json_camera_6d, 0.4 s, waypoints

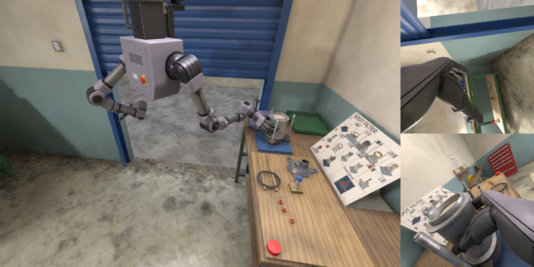R 454 -53 1111, 92 40 -1, -23 49 -84, 94, tips 16 -9 124, 26 102 126, 5 97 127, -15 95 123, -38 94 107. L -626 -132 1391, -79 61 -6, 51 60 -62, 96, tips 15 12 123, 26 -105 124, 5 -106 125, -16 -106 122, -40 -102 103. Base. Camera 1543, 1 -84 -54
{"right": {"position": [0.454, -0.053, 1.111], "rotation": [0.329, -0.773, -0.543, -0.226, 0.494, -0.840], "gripper": 0.094, "thumb": [0.016, -0.009, 0.124], "index": [0.026, 0.102, 0.126], "middle": [0.005, 0.097, 0.127], "ring": [-0.015, 0.095, 0.123], "little": [-0.038, 0.094, 0.107]}, "left": {"position": [-0.626, -0.132, 1.391], "rotation": [0.340, 0.519, 0.784, 0.511, 0.598, -0.618], "gripper": 0.096, "thumb": [0.015, 0.012, 0.123], "index": [0.026, -0.105, 0.124], "middle": [0.005, -0.106, 0.125], "ring": [-0.016, -0.106, 0.122], "little": [-0.040, -0.102, 0.103]}, "base": [0.000, 0.000, 0.000]}

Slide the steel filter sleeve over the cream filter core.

{"right": {"position": [0.455, -0.053, 1.112], "rotation": [0.327, -0.771, -0.547, -0.226, 0.498, -0.837], "gripper": 0.093, "thumb": [0.016, -0.010, 0.124], "index": [0.025, 0.101, 0.126], "middle": [0.005, 0.099, 0.127], "ring": [-0.015, 0.097, 0.123], "little": [-0.038, 0.095, 0.107]}, "left": {"position": [-0.626, -0.133, 1.391], "rotation": [0.340, 0.519, 0.784, 0.511, 0.598, -0.618], "gripper": 0.096, "thumb": [0.015, 0.012, 0.123], "index": [0.026, -0.105, 0.124], "middle": [0.005, -0.106, 0.125], "ring": [-0.016, -0.106, 0.122], "little": [-0.040, -0.102, 0.103]}, "base": [0.000, 0.000, 0.000]}
